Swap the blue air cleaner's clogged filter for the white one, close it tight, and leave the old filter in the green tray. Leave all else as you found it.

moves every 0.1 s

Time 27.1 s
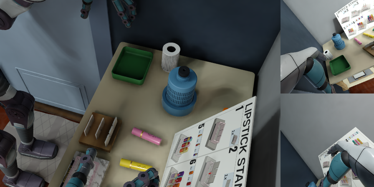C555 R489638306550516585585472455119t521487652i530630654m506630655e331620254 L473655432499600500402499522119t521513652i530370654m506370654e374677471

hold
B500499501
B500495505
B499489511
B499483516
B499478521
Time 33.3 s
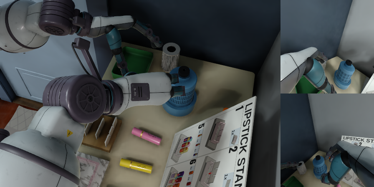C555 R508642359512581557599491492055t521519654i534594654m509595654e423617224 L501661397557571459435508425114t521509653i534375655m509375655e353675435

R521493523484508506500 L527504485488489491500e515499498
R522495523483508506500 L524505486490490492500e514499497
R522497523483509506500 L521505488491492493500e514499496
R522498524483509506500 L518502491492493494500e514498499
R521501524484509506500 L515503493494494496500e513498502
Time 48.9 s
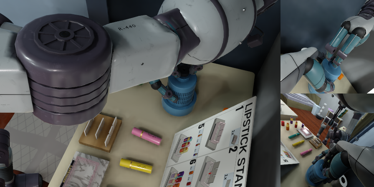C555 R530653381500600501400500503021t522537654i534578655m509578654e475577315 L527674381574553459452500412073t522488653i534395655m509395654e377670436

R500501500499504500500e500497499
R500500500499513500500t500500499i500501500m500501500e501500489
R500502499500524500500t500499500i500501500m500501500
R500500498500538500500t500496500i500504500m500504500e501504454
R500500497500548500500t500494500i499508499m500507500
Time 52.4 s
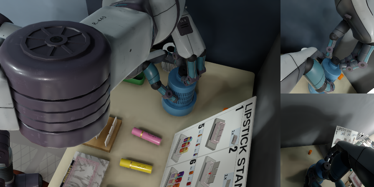C555 R529654381500600500540500409035t521530654i534586654m509586654e477569304 L527674381574553459452500413073t522488653i534395655m509395654e377670436

hold
hold
Rt500503500i500499500m500498500
R500500500500499501500t500506500i500496500m500495500
Rt500509500i500492500m500492500
R500500500500498500500t500505500i500490500m500490500
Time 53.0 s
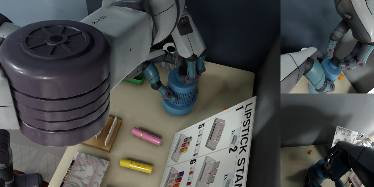C555 R529654381500600500541500409025t521536654i534581654m509581655e477569304 L527674381574553459452500413073t522488653i534395655m509395654e377670436

Rt500500499i500496500m500495500
R500501500500497500500t500504498i500500499m500499499
R500501500500488500500t501511497i499499499m500498498
R500500500500476500500t501516496i499495498m500496497e500488481
R500499499500463500500t501515496i499494498m500494497
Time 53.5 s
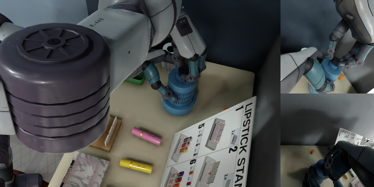C555 R529654381500600499556500417021t522538653i534580654m509578654e477567301 L527674381574553459451500413073t522488653i534395655m509395654e377670436

R500499499501453500500m500494498e498479458
R500499499501447500500
R500499499501445500500i499494499e493482448
R500499499502445500500
R500499499502446500500e489488451
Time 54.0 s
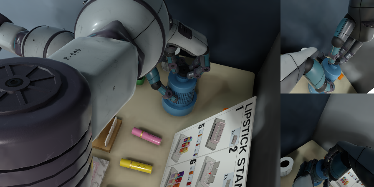C555 R529654380500600498600500493020t522538653i534579654m509579654e474558278 L527674381574553459451500413073t522488653i534395655m509395654e377670436

R501499499502449500500
R501499499502452501500e490487470
R501499500502460501500e494480484
R501499500502469501500e497477495
R500499500502475501500
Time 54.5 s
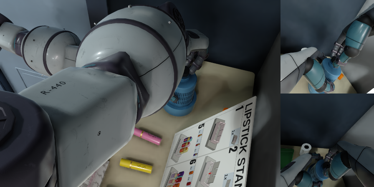C555 R529654380500600499577501564020t522538653i534579655m509579654e471550267 L527674380574553459452500413073t522488653i534395655m509395654e377670436

R501499500501477501500
R501499500501478500500
R501499500501479500500
R501499501500479500500e499519493
R501499501500479500500e498537488
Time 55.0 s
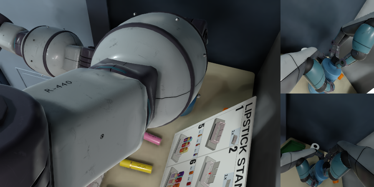C555 R529654380501600499547500588020t522538653i534579655m509578654e470550266 L527674380574553459452500413073t522488653i534395655m509395654e377670436

R501499500500479501500e497547487
R500500500501479501500
R500500500501475501500
R500499501500469500500
R501500501500466500500
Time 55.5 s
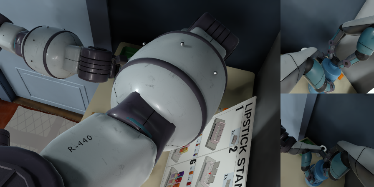C555 R529654380500600500505500600020t522538653i534579655m509578654e470570264 L527674380574553459452500413073t522488653i534395655m509395654e377671436

R501500500499462500500e506522531
R500500501499456500500
R500500501499451500500e511510556
R500501501499448501500
R500500501498446500500t500513497i499493498e510499573
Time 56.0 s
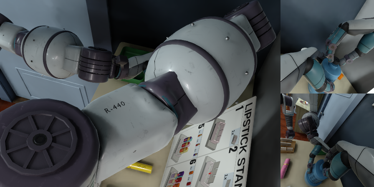C555 R530654380501600502433499575020t522538653i534579655m509578654e474578286 L527674380574553459452500412073t522488653i534395655m509395654e377670436

R500501501497445500500
R500500501497449500500
R500500501497459500500e501494554
R500500500497472499500
R500500499497486499500
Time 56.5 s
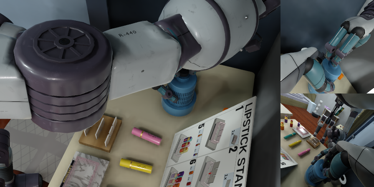C555 R530654381500600502400500507020t522538653i534579654m509578654e475577313 L527674380574553459452500413073t522488653i534395655m509395654e377670436

R500500499
hold
hold
Rt500507498i499497499m500497499
R500500500499501500500t500501500i500499500m500499500
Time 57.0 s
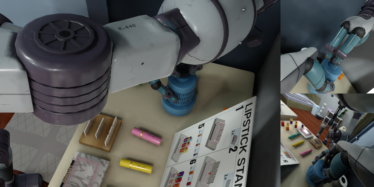C555 R530653381500600500400500503021t521538653i534579654m509578654e475576315 L527674380574553459452500413073t522488653i534395655m509395654e377670436

Rt500499500i500501500m500501500
R500500499500503500500
R500501499500513500500t500499500i500501500m500501500
R501501499500525500500i500501500m500502500e501502473
R501501499500538500500t500496500i500505500m500505500
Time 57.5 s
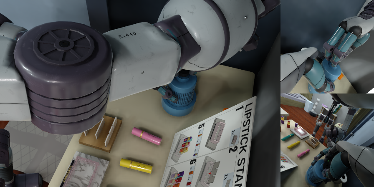C555 R529654381500600499402500521025t521535653i534581655m509580655e476577310 L527674380574553459451500413073t522488653i534395655m509395654e377670436

R501499498501548500500t500494500i500505500m500506500e499502438
R500499498502553500500t500495500i500504500m500504500
R500498498502555500500t500498500i500501500e491499427
R500499499502553500500
R500499499502551500500e488489440
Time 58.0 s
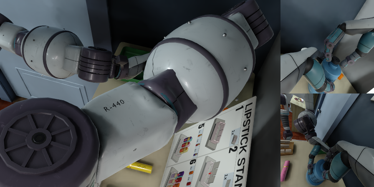C555 R530654380500600498447502585035t521530653i534586655m509586655e473577279 L527674380574553459451500413073t522488653i534395655m509395654e377670436

R499499500503545499500e490480452
R499499500503540499500e493471465
R500498500502536499500
R500500500501532500500
R500499500501527499500e500465495
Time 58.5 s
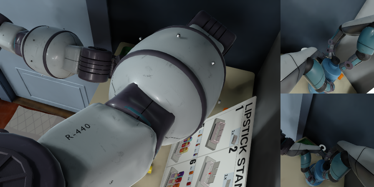C555 R529654380499600499522502597035t521530653i534585655m509586655e470563265 L527674380574553459451500413073t522488653i534395655m509395654e377670436

R500499500501524499500
R499500500501522499500
R499500500501522500500e499485501
R499500500500523500500
R500500500500524500500
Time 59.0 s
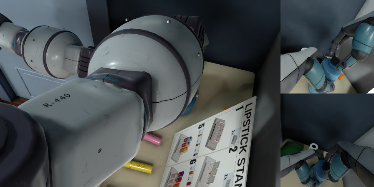C555 R529654380499600500560501580035t521530653i534585655m509586655e470551265 L527674380574553459451500413073t522488653i534395655m509395654e377670436

R500500501500525499500
R500501501500525499500
R500500501500530500500
R500500501499537500500e505513514
R500500501499544500500
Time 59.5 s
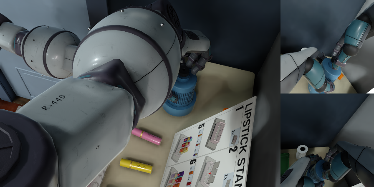C555 R529654380499600501592501540035t521530653i534585655m509586655e471556267 L527674380574553459452500413073t522488653i534395655m509395654e377670436

R500500502499549499500e511510536
R501501501498553500500 Lt500480498m499512499
R501501501498554500500e511511552
R500501501498555500500
R500500501498555500500e507516555
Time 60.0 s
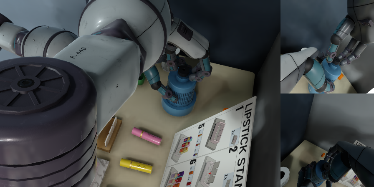C555 R530653380501600502588501452035t521530653i534585655m509586655e476563286 L527674380574553459452500413073t522488653i534395655m509395654e377670436

R499503501498552501500
R500501501498543501500e502516542
R499501501498531502500
R499500500498516501500
hold
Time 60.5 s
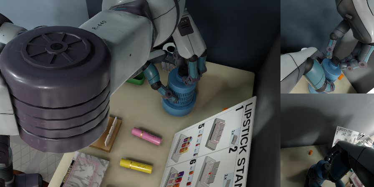C555 R530654381501600501541501409035t521530653i534585655m509586655e477570303 L527674380574553459452500413073t522488653i534395655m509395654e377670436

hold
R500500500499500501500
hold
hold
R500500500t500504500i500498500m500497500
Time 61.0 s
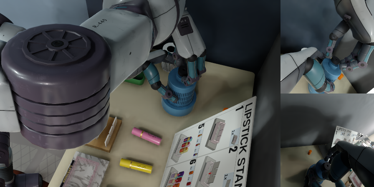C555 R529654380500600500540500408035t521530653i534585655m509586655e477570304 L527674380574553459452500413073t522488653i534395655m509395654e377670436

R500500500500499500500t500507500i500494500m500494500
R500500500500498500500t500510500i500491500m500491500
Rt500505500i500495500m500495500
R501500500500499500500t500499500i500495500m500495500
R501501500500497500500t501505498i499498499m500498499
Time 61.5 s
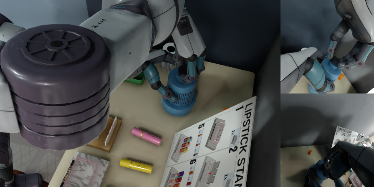C555 R529654381500600500542500409023t521535654i534578655m509578655e477570304 L527674380574553459452500413073t522488653i534395655m509395654e377670436

R500501500500488500500t501511497i499496499m500496498
R500500500501476500500t501514497m500496498e500489480
R500500499501463500500t501512497
R500500498501452500500t501512497i499495498m499495498e498480457
R500500499501447500500t501514497i499494498m499494498
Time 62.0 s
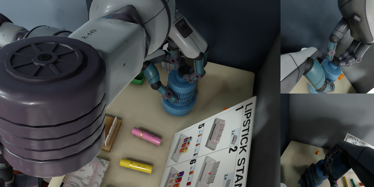C555 R529654381500600499580500440021t522537653i534578655m509578655e476564292 L527674380574553459451500413073t522488653i534395655m509395654e377670436

R500499499501446500500t501515496i499493498m500493497e493483448
R500499498501446500500t500515496e490485449
R500499498502446500500
R501499499502449500500e489490459
R501500498502452500500
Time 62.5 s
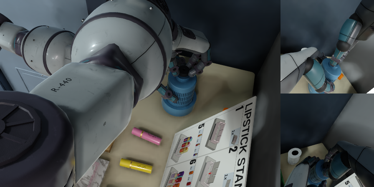C555 R529654380500600498596500529020t522537653i534578655m509578654e472557270 L527674380574553459451500413073t522488653i534395655m509395654e377670436

R501499499502459501500e494480483
R501499499502468501500e497478494
R501499500501475501500
R501499499501477501500
R501499499501477501500
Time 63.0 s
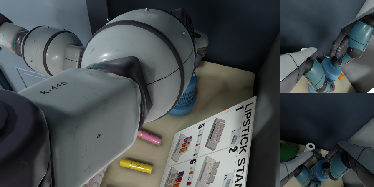C555 R529654380500600499565501576020t522538653i534578655m509578654e470549266 L527674380574553459451500413073t522488653i534395655m509395654e377670436

R502499499501478500500
R502499500501478500500e499524492
R502500500501478500500
R502500499500478501500
R502499499500477501500
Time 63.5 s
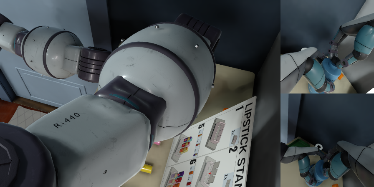C555 R529654380501600500530500595020t522537653i534578655m509578654e470559264 L527674380574553459452500413073t522488653i534395655m509395654e377670436

R502500500500473501500
R502500500501468501500
R502500500500465501500e504528523
R502500500500459501500
R501500501499452500500e511515550
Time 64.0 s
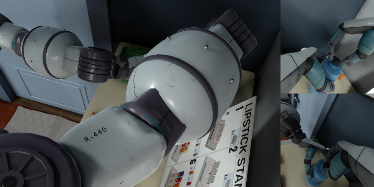C555 R530653380501600500473500596020t522538653i534578655m509578654e471574272 L527674380574553459452500413073t522488653i534395655m509395654e377670436

R501501501499448501500
R501500501499446501500e511503570
R501500501499446501500
R501500502498447500500e504495574
R500500502498454500500
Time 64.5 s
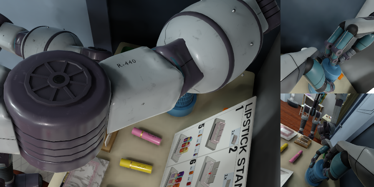C555 R530654380500600502407500536020t522538653i534578655m509578654e476577303 L527674380574553459452500413073t522488653i534395655m509395654e377670436

R500500501497464500500t499513497
R500500500498479500500
hold
R500500500
hold
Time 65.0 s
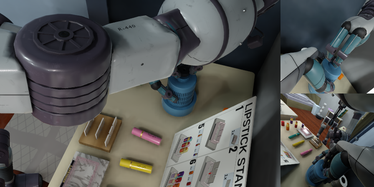C555 R530653380500600501400500503020t521537654i534578655m509578654e475576315 L527674380574553459452500413073t522488653i534395655m509395654e377670436

R500500501499500500500t500511497i499494498m499495498
Rt500504499i500498499m500498499
R500500500500501500500t500499500i500501500m501500500
Rm500501500
R501501500500503500500i500501500m500501500
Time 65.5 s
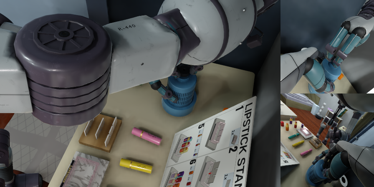C555 R530653380500600500400500504023t521535654i534579655m510579655e475576315 L527674380574553459452500413073t522488653i534395655m509395654e377670436

R501501500500511500500t500499500i500501500m500501500
R500500500500523500500t500497500i500503500m500503500e502500477
R500500499500537500500t500493500i499507500m500506500
R501499498500548500500e500501440
R500501497501553500500t501497500i500503500m500503500
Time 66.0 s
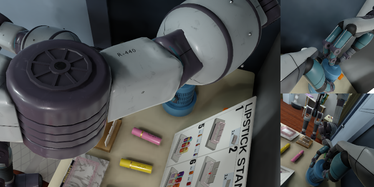C555 R530654380501600498413502549035t521530654i533586655m509585655e476577300 L527674381574553459451500413073t522488653i534395655m509395654e377670436

R500499498502554500500t501500500e493498427
R500498499503553500500 Lt499479498m500512499
R500498500503551500500e488488440
R499500500503546500500
R500498500502540499500
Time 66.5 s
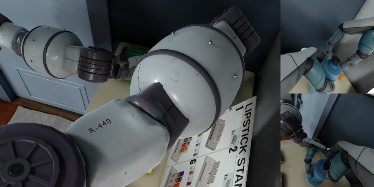C555 R530654380500600498484502599036t521530654i534586655m509586655e471572270 L527674380574553459451500413073t522488653i534395655m509395655e377670436

R499500500502536499500e494472475
R499499500502532499500e498461486
R499499500502527499500e500458496
R500500500501523500500
R500500500500522500500
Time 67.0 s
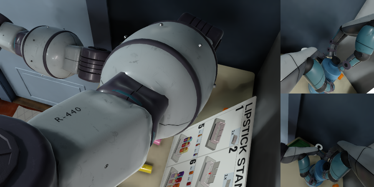C555 R529654380500600500537500593036t522530654i534586655m509586655e470555265 L527674380574553459451500413073t522488653i534395655m509395655e377670436

R500500500500522500500e501477505
R499500500500522500500
R499502499500522500500
R501499500500523499500
R500500501500524499500
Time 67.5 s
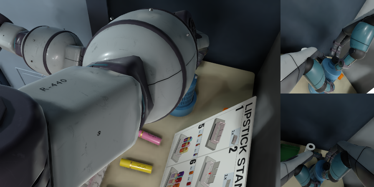C555 R529654380499600500570500571036t522530654i534586655m509586655e471548267 L527674380574553459452500413073t522488653i534395655m509395655e377670436

R500500501499526500500
R500500501499534500500
R500501501499542500500e506513519
R500501501499548499500
R501500502499552499500e511509541
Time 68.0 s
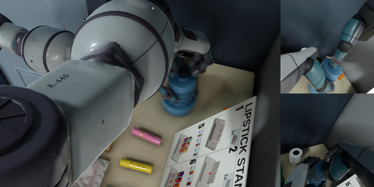C555 R529653380499600501599500515036t522530654i534586655m509586655e473555272 L527674380574553459452500413073t522488653i534395655m509395655e377670436

R500502501499554500500
R500502501498555500500e510513553
R500501501497555501500
R500500502497554501500e504517555
R499502501498547501500
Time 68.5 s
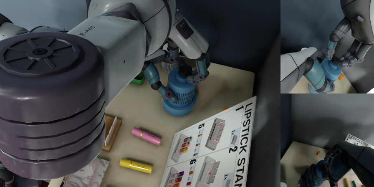C555 R530654380500600502569501428036t522530654i534586655m509586655e477563296 L527674380574553459452500413073t522488653i534395655m509395655e377670436

R499501501498537501500
R498502500498522502500
hold
hold
R500501500499500500500
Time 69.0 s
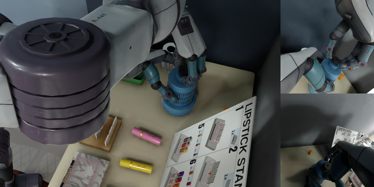C555 R529654381500600500540500408036t522530654i534586655m509586655e477568305 L527674380574553459452500413073t522488653i534395655m509395655e377670436

R500501500
hold
Rt500503500i500498500m500499500
Rt500506500i500495500m500495500
R500500500500499500500t500509500i500492500m500492500
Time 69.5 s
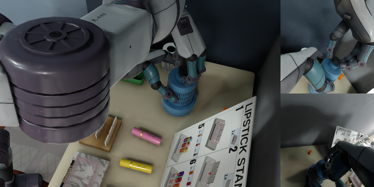C555 R529654381500600500540500408028t522534654i534582655m509583655e477568305 L527674380574553459452500413073t522488653i534395655m509395655e377670436

Rt500506500i500493500m500490500
R500500500500498500500t500505500i500494500m500494500
Rt500504499i499498500m500498499
R500501500500498500500t501512496i499495498m499495497
R500501500500490500500t501520494i498492497m499492496e501492493
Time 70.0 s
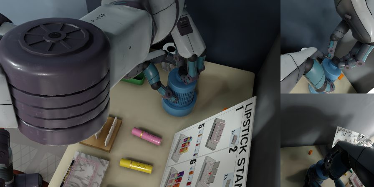C555 R529654381500600500544499410021t522537653i534578655m509579655e477568304 L527674380574553459452500413073t522488653i534395655m509395655e377670436

R500500500500479500500t501521494i499491497m499490496
R500499500501465500500t501515496i499493498m500493498
R500499499501454501500t501516495m500493497e498481459
R500499499501448500500t501518494i498492497m500491496
R500499499501446500500t501520494i498491497e493482450
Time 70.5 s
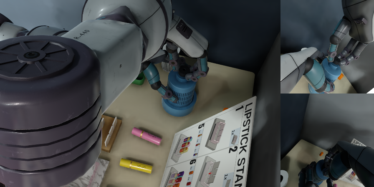C555 R529654381500600499592500461020t522538653i533578654m509579654e476560290 L527674380574553459451500413073t522488653i534395655m509395655e377670436

R500499499501446500500t501521493i499490497m499491496
R501499499502446500500i499490497e489487451
R501499499502449500500
R501499499502452500500e491488468
R501499500502458501500e494482481
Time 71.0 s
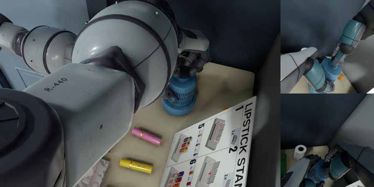C555 R529654380500600498591500541019t522538653i534578654m508579654e472554269 L527674380574553459451500413073t522488653i534395655m509395655e377670436

R502499500502467501500e497478493 Lt501480498i498509500
R502499500502475501500
R502499500501478501500
R502499500501478501500
R502499500501479500500
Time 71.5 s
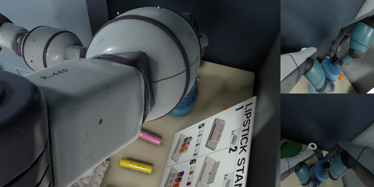C555 R529654380500600499558501581019t522538653i534578654m508578654e471545268 L527674380574553459451500413073t522488653i533395655m509395655e377671436

R502499501501480500500e498521491
R502499501500480500500e497539486
R502499500500479501500e497546486
R501499500501479501500
R501499500501477501500
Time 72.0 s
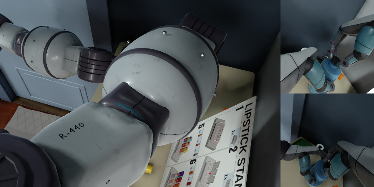C555 R529654380500600500528500596019t522538653i534578654m508578654e470561263 L527674380574553459452500413073t522488653i533395655m509395655e377671436

R502499501500472500500
R502499501500468501500
R502499501500464501500e505524527
R501499501500457501500
R501499501500451501500e511514553
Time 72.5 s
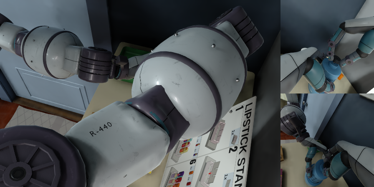C555 R530653380501600501461500592019t522539653i534578654m508579654e471575273 L527674380574553459452500412073t522488653i533395655m509395655e377670436

R500503502499448501500
R501501503499446501500e511502572
R500500502498446500500
R500499502498448500500 L500500501
R500499502498456500500t500520494e500495561
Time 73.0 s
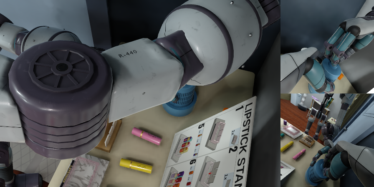C555 R530654380501600502403500525019t522539653i534578654m508579654e476578304 L527674380574553459452500413073t522488653i533395655m509395655e377671436

R500499502497467501500 L500500500
R500499501497482500500 Lt499480498
hold
R500500500499499500500
Rt500517495i498491497m501492497
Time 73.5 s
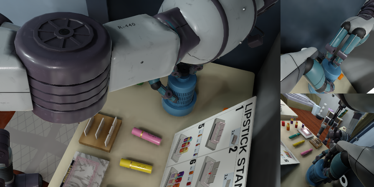C555 R530653380500600501400500502019t521539653i534578654m508579654e475576316 L527674380574553459452500413073t522488653i533395655m509395655e377670436

Rt500513496i498493498m501494498 L500500500
hold
R500498500
R500495500t501517495i499491497m499492497
R500494500
